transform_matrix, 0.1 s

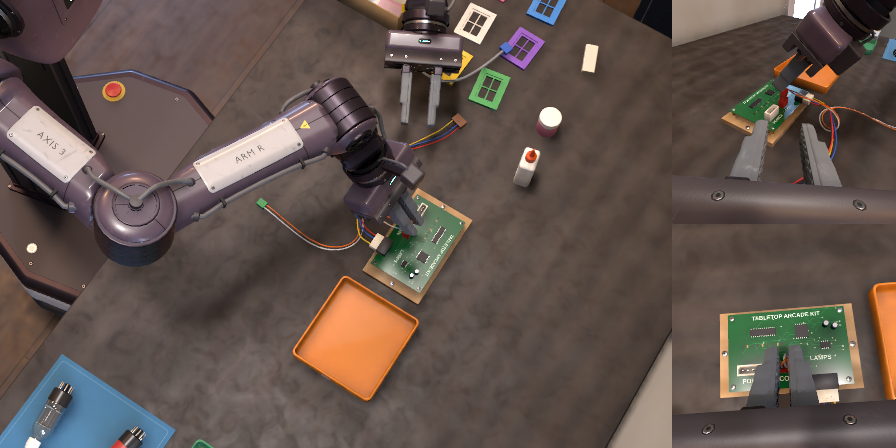R 638 -86 67, 54 -12 -83, -20 -98 1, 8. L 593 59 98, 27 -92 -28, -96 -29 0, 27. Camera 738 -666 1561, -12 34 -93, 93 37 1
right matrix: 0.819 -0.197 0.539 0.638 -0.160 -0.980 -0.116 -0.086 0.551 0.008 -0.834 0.067; gripper: 0.008
left matrix: 0.083 -0.958 0.274 0.593 -0.272 -0.286 -0.919 0.059 0.959 0.001 -0.284 0.098; gripper: 0.027

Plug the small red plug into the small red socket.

right matrix: 0.821 -0.197 0.535 0.637 -0.163 -0.980 -0.111 -0.087 0.547 0.004 -0.837 0.058; gripper: 0.009
left matrix: 0.083 -0.958 0.274 0.593 -0.272 -0.286 -0.919 0.059 0.959 0.001 -0.285 0.098
